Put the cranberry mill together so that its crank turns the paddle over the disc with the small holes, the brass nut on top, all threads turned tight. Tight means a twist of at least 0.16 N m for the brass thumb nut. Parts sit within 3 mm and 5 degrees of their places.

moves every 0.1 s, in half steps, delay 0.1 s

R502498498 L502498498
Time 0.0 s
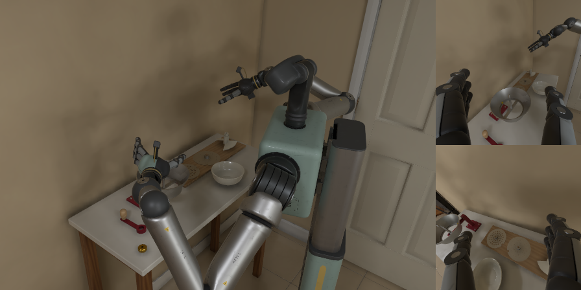C530 R516671654413550504512513598126t500425645i523574647m500574647r477574647e646664634 L465661513501507600598521498126t500576645i523426647m500426647r477426647e504711411

B499504498
B498515493
B496529485
B495542479
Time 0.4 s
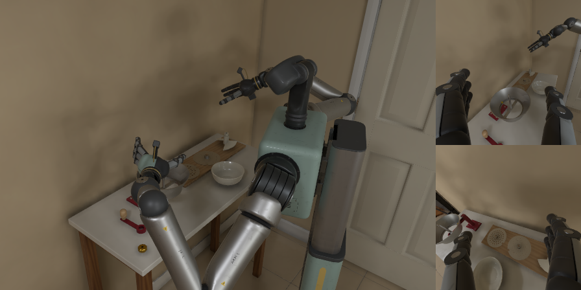C530 R519672651414550506514514598126t500425645i523574647m500574647r477574647e648664626 L464661511503507600598521495126t500576645i523426647m500426647r477426647e500711406

B493551475
B493557472
B493559470
B493556471
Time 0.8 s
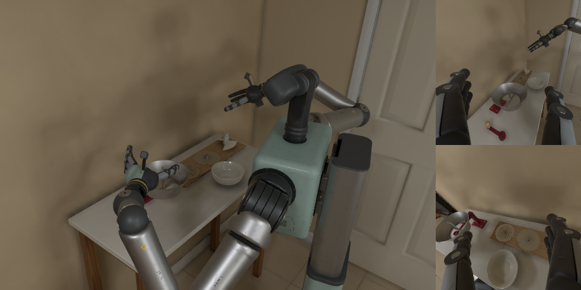C530 R526671630414550513522513597126t500425645i523574647m500574647r477574647e652664597 L460661495511507599597521487126t500576645i523426647m500426647r477426647e487711390

B493550475
B495540480
B497527486
B498513493
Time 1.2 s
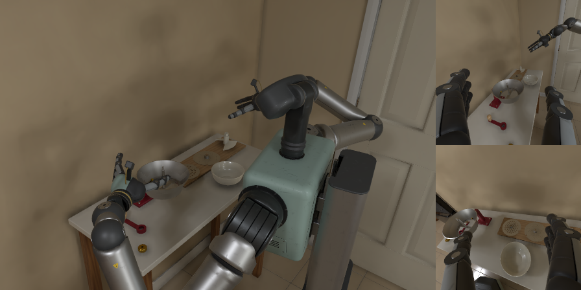C530 R530670615415550518528513595126t500425645i523574647m500574647r477574647e654664577 L455661485517506598596521482126t500576645i523426647m500426647r477426647e478711380

hold
hold
hold
hold
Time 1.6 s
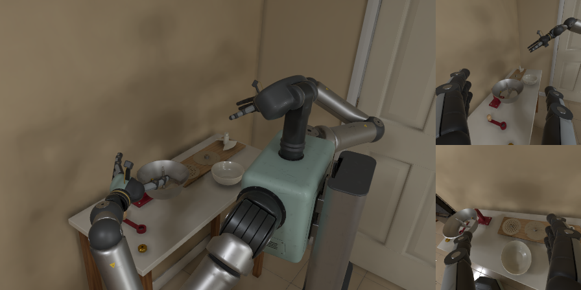C530 R531671616415550519529514595126t500425645i523574647m500574647r477574647e654664573 L456661486518507598596521481126t500576645i523426647m500426647r477426647e476711378

L499500492
hold
hold
hold
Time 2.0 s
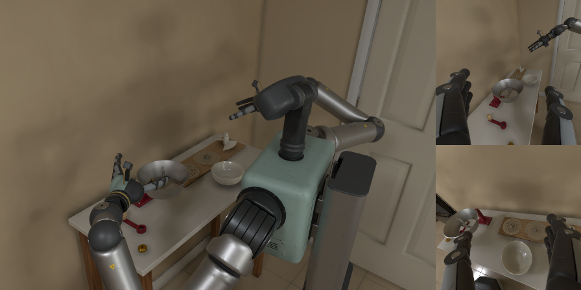C530 R530671615415550519529513595126t500425645i523574647m500574647r477574647e655664573 L455661485518507598596521481126t500576645i523426647m500426647r477426647e476711378

R491520515497502491500t500502500i500498500m500498500r500498500
R479540529493506483500t500506500i500494500m500494500r500494500
R469554537490508474500t500509500i500491500m500491500r500491500
R467558541491510468500t500510500i500490500m500490500r500490500
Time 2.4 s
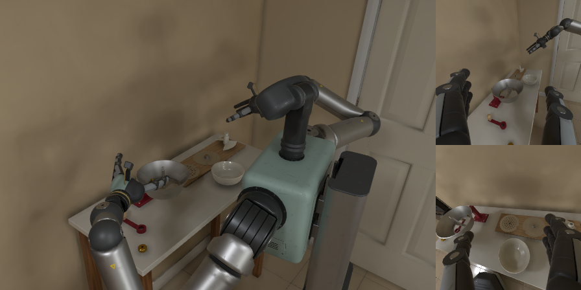C530 R527677620421558519533514593123t500429645i523569647m500569647r477569647e651661578 L455661485518507598596521481126t500576645i523426647m500426647r477426647e476711378

R468556541491512468500t500510500i500490500m500490500r500490500
R471552538494514466500t500508500i500490500m500490500r500490500
R471552536494514466500t500506499i500489499m500489499r500489499
R472550534493514468500t500506499i500489499m500489499r500489499
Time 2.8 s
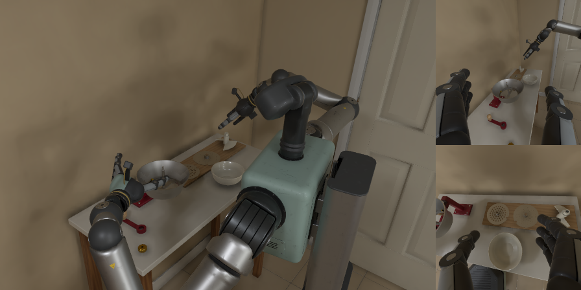C530 R520690629440577521544510589099t500439646i523557647m500557647r477557647e636654594 L455661485518507598596521481126t500576645i523426647m500426647r477426647e476711378

R479538525496512475500t500506500i500489500m500489500r500489500
R487522514499508484500t500508499i500489500m500489500r500489500
R494516511500506488500t500509499i500489500m500489500r500489500
R494516511498506489500t500510500i500489500m500489500r500489500
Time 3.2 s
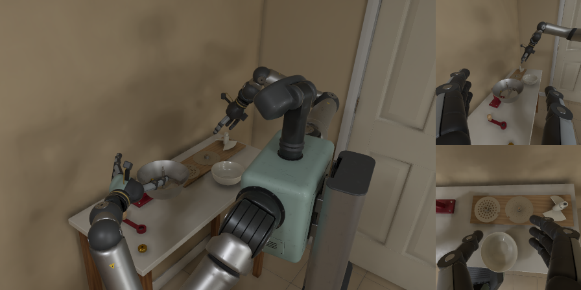C530 R516698634455586522552505586079t500447645i523543646m500543646r477543646e619654605 L455661485518507598596521481126t500576645i523426647m500426647r477426647e476711378

R490520510498506489500t500510500i500489500m500489500r500489500
R486522512498506489500t500510500i500488500m500488500r500488500e456502517
R482532519496508485500t500510500i500495500m500495500r500495500e448486517 Le500498500
R479542529493512481500t500510500i500495500m500495500r500495500e436476519
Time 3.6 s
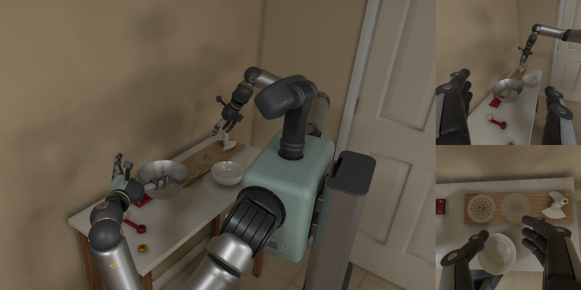C530 R513705638464591522556502583053t500459645i523529647m500529647r477529647e609654609 L455661485518507598596521481126t500576645i523426647m500426647r477426647e476711377

R472554542490514476500t500511500i500497500m500497500r500497500e411468523
R469564551484516473500t500511500i500497500m500497500r500497500e391462522
R468568545480514474500t500507498i500495499m500495499r500495499e386462513
R469570539478512476500t500501500i500499500m500499500r500499500e371466504
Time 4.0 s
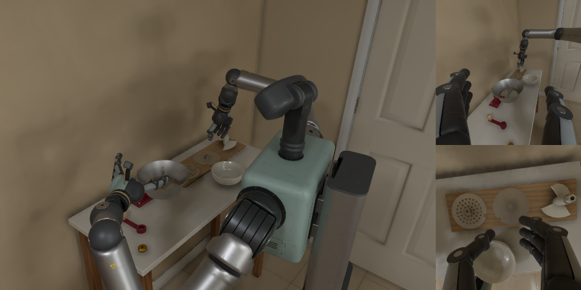C530 R507718647483598513564501577039t500470645i523526646m500526646r477526646e587647613 L455661485518507598596521481126t500576645i523426647m500426647r477426647e476711377

R473564540478512476500t500502500e355472493
R478558533483510481500t500505500i500498500m500498500r500498500e365488485
R484548524490508486500t500513497i500494499m500494499r500494499e388502481
R494526513t500501500i500501500m500501500r500501500e437506487
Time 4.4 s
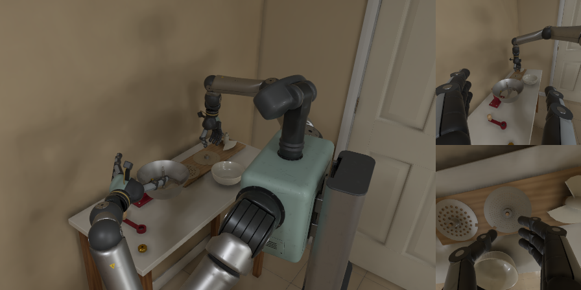C530 R502732654499600500570500571031t500474644i523523646m500523646r477523646e559643610 L455661485518507598596521481126t500576645i523426647m500426647r477426647e476711377

Rt500498501e479502494
R505498497500500500500
R503496496
hold
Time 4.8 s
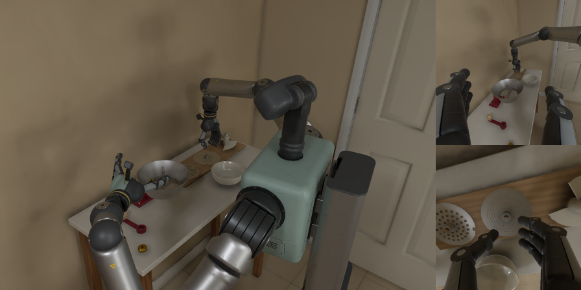C530 R502733655500600500570500571035t500473645i523526646m500526646r477526646e557644609 L456661485518507598596521481126t500576645i523426647m500426647r477426647e476711377

R500504498
R499524496
R497544495
R497548495
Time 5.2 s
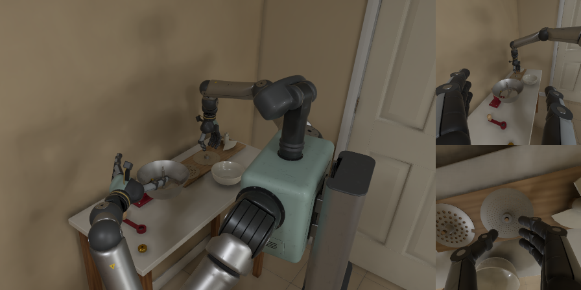C530 R501737654500600500570500571035t500473645i523526646m500526646r477526646e557645609 L455661485518507598596521481126t500576645i523426647m500426647r477426647e476711377

R498544498502502500500
R500538498
R503532496
R503518496
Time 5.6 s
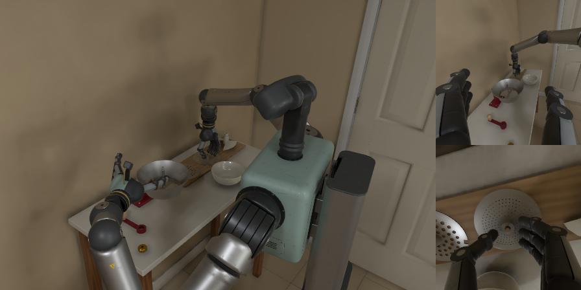C530 R500746654500600500571500571035t500473645i523526646m500526646r477526646e555650609 L455661485518507598596521481126t500576645i523426647m500426647r477426647e476711377

hold
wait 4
R503496496
hold
hold
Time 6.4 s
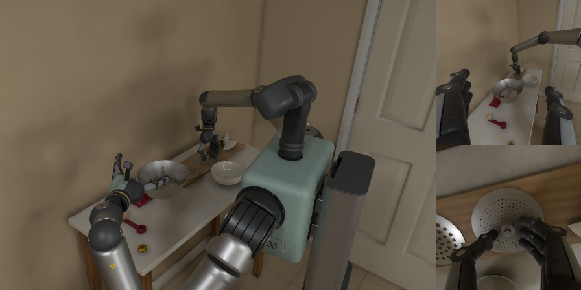C530 R500748654500600500571500571035t500473645i523526646m500526646r477526646e555651609 L455661485518507598596521481126t500576645i523426647m500426647r477426647e476711377

Rt500501500
R500498498500498500500t500504500i500497500m500497500r500497500
R500500498t500507500i500493500m500493500r500493500
Rt500510500i500490500m500490500r500490500
R502498498500500502500t500505500i500493500m500493500r500493500
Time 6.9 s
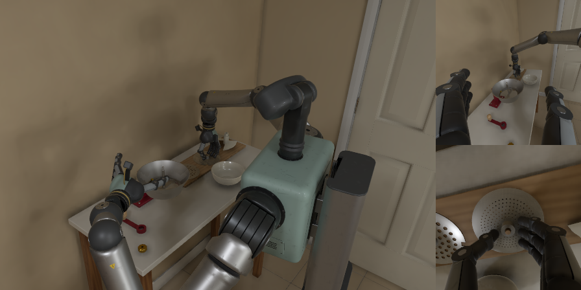C530 R500748654500600500570500571030t500476645i523523646m500523646r477523646e555651609 L455661485518507598596521481126t500576645i523426647m500426647r477426647e476711377

Rt500505499i500499500m500499500r500499500
Rt500510497i500497499m500496499r500497499
Rt500512496i500496499r500496499
Rt500506498i500498499m500497499r500498499
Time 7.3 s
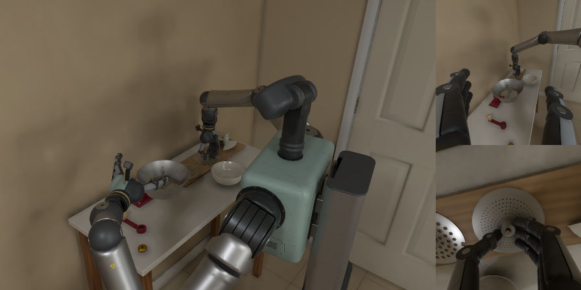C530 R500748654499600500570501571017t500483644i523517646m500518646r477517646e556651610 L455661485518507598596521481126t500576645i523426647m500426647r477426647e476711377

Rt500506498i500498500m500495499r500498500
Rt500506498i500498500r500498500
Rt500508497i500497499m500493498r500497499
Rt500510496i500497499r500497499
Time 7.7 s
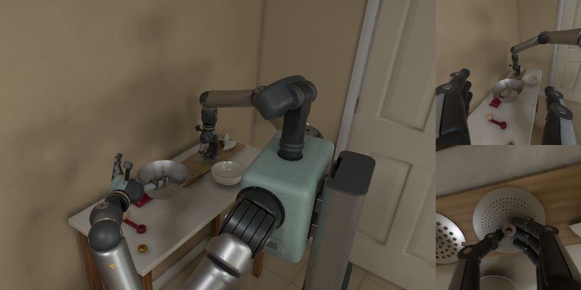C530 R500748654499600500570500571015t500484644i523514645m500517646r477513645e556651610 L455661485518507598596521481126t500576645i523426647m500426647r477426647e476711377

R502496500t500512495i500496499m500492497r500497499
R502484500t500513495m500491497r500497499
R502470500t500513495i500496499m500490497r500497499
R501452496500504500500i500496498
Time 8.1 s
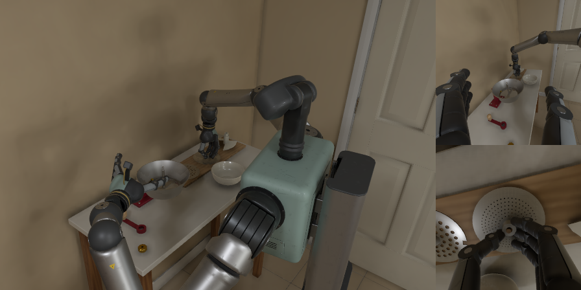C530 R500746654500600500570500571013t500486644i523513645m500517646r477510644e556651610 L455661485518507598596521481126t500576645i523426647m500426647r477426647e476711377

R498440489500510500500t500513495i500495498m500490497r500498500
R487432467500522500500i500494498m500489496
R477428443500536500500t500506498i500496499m500491497r500501501
R470428428500546500500t500507498i500495499m500490497e503458494
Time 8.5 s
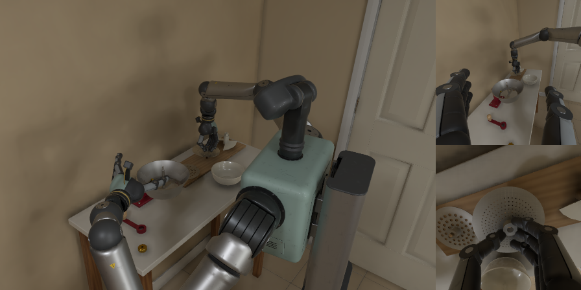C530 R498734649499600500578500562012t500487644i523514646m500517647r477509644e558645610 L455661485518507598596521481126t500576645i523426647m500426647r477426647e476711377

R467432421500550500500t500508497i500495498e494448489
R464438417498554500500t500509496e487446483
R464442417498556500500t500508496e481452482
R464442417498558500500t500507497i500496499m500491497e479454480
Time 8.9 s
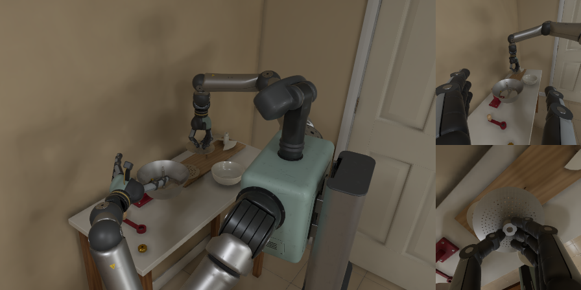C530 R490718630500600500598500522013t500487644i523513646m500517647r477510645e559632607 L455661485518507598596521481126t500576645i523426647m500426647r477426647e476711377

R464444415500560500500r500501500e474454477
R464446413500564500500e471448471
R464446413498564500500e467450468
R464448413498562500500e463454465
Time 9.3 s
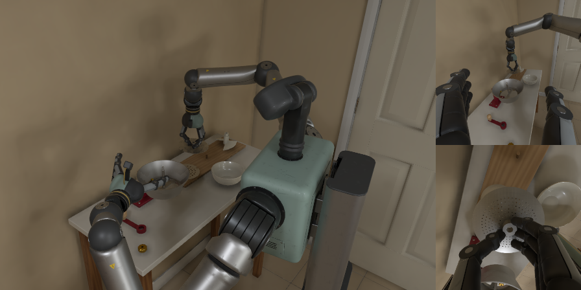C530 R483708614500600501598500481013t500486644i523513646m500517647r477510645e556624603 L455661485518507598596521481126t500576645i523426647m500426647r477426647e476711377

R462452412500564500500e460454461
R462454412500564500500e460460461
R463456410498562500500e459464458
R463458408498562500500e457464454
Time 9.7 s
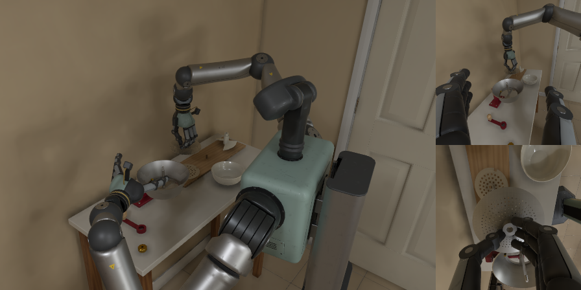C530 R475698594500600501579500438013t500486644i523513646m500517647r477511645e549614595 L455661485518507598596521481126t500576645i523426647m500426647r477426647e476711377

R463462410500560500500e456464450
R461466408500558500500e454472449
R461472408500554500500e454476447
R459484408498552500500e450486449
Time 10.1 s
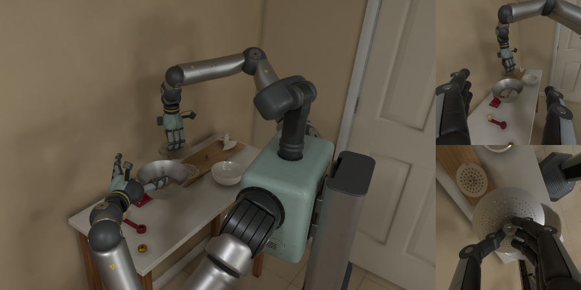C530 R466691574501600501544501410013t500486644i523513646m500517647r477511645e541606585 L455661485518507598596521481126t500576645i523426647m500426647r477426647e476711377

R463500410498548500500
R475524435500538500500
R486538463500528502500
R496528485500516502500
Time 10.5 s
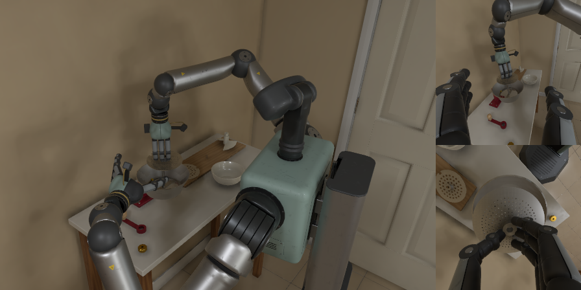C530 R459694556501600501511501401013t500486644i523513646m500517647r477511645e529607576 L455661484518507598596521481126t500576645i523426647m500426647r477426647e476711377

R502508498t500506498i500495498
hold
hold
hold
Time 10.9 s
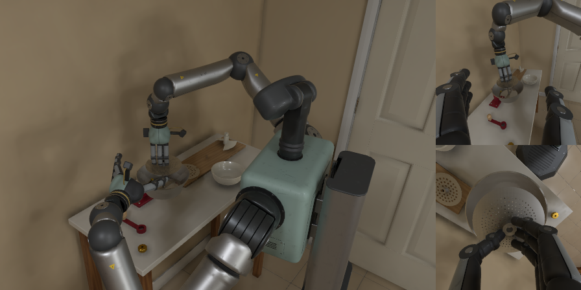C530 R458696556501600501509501400013t500486644i523513646m500517647r477511645e529608577 L455661485518507598596521481126t500576645i523426647m500426647r477426647e476711377

hold
R503500505i500496498m500492497
hold
Rt500506498i500497499
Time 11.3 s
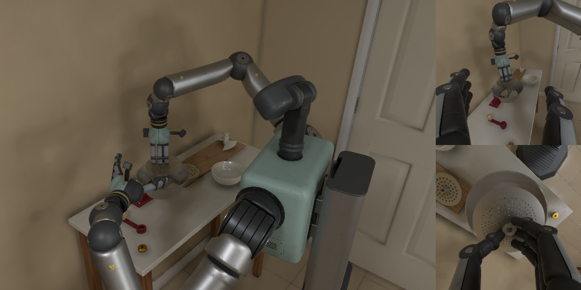C530 R458696556501600501509501400013t500486644i523513646m500517647r477511645e529608577 L455661485518507598596521481126t500576645i523426647m500426647r477426647e476711377

hold
R504498501
hold
R503500505498502500500
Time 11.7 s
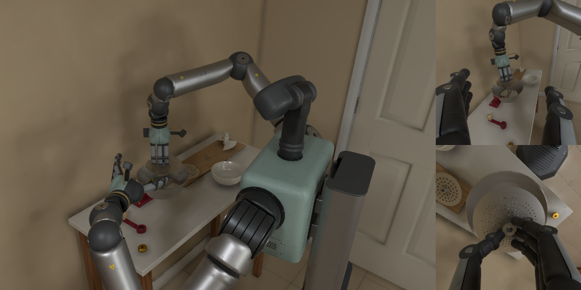C530 R458696556501600501509501400013t500486645i523513646m500517647r477511645e529608577 L455661485518507598596521481126t500576645i523426647m500426647r477426647e476711377

R501502506498508500500
R501506508498512500500
R499506508496512501500
R499508508
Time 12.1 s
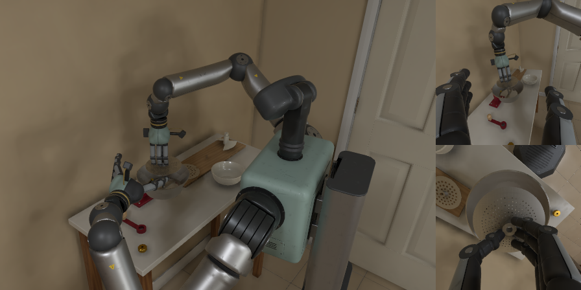C530 R458697558501600499503499400013t500486645i523513646m500517647r477511645e529610578 L455661485518507598596521481126t500576645i523426647m500426647r477426647e476711377

R501516504
R504522501500502500500
R504524499
R504528501
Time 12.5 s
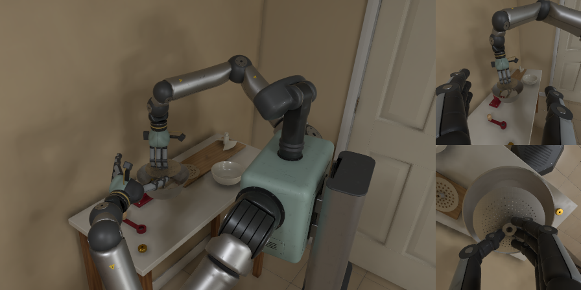C530 R458701558501600498500498400013t500486645i523513646m500517647r477511645e528612579 L455661485518507598596521481126t500576645i523426647m500426647r477426647e476711377

R504534501
R504542501
R504552501e485524504
R502552502
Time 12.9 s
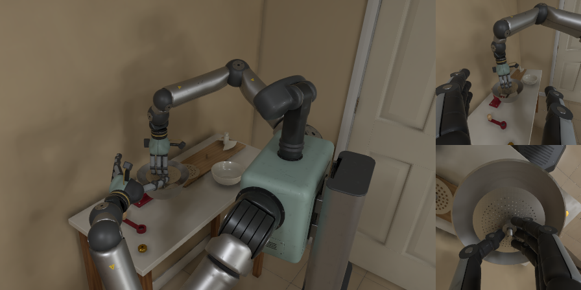C530 R458712558501600498500498400013t500486645i523513646m500517647r477511645e526618582 L455661485518507598596521481126t500576645i523426647m500426647r477426647e476711377

R502544502
R504530501
hold
hold
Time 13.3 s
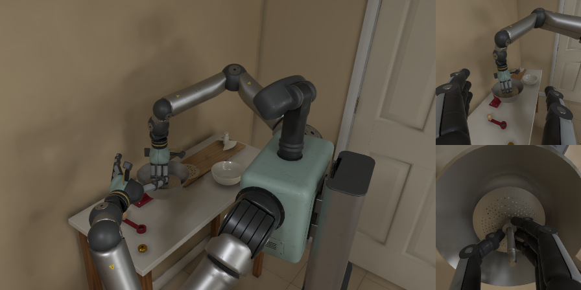C530 R458719558501600498500498400013t500486645i523513646m500517647r477511645e525621583 L455661485518507598596521481126t500576645i523426647m500426647r477426647e476711377

hold
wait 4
R504504501
R504512501
R502516500
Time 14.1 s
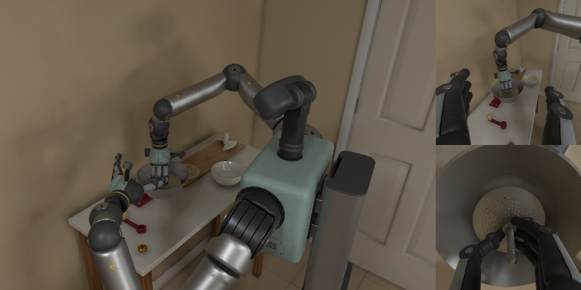C530 R458719558501600498500498400013t500486645i523513646m500517647r477511645e525621583 L455661485518507598596521481126t500576645i523426647m500426647r477426647e476711377

R502514500
R504508501
hold
hold
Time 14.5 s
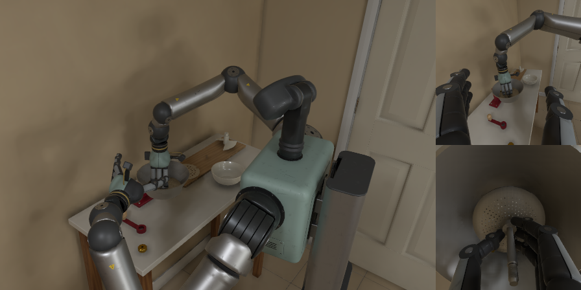C530 R458722558501600498500498400013t500486645i523513646m500517646r477511645e524623583 L455661485518507598596521481126t500576645i523426647m500426647r477426647e476711377

R504500501500498500500t500503499i500498499m500496499
R502500500500496500500t500501500i500500501m500499500
Rt500499500i500501500m500501500r500501500
Rt500499500i500501500
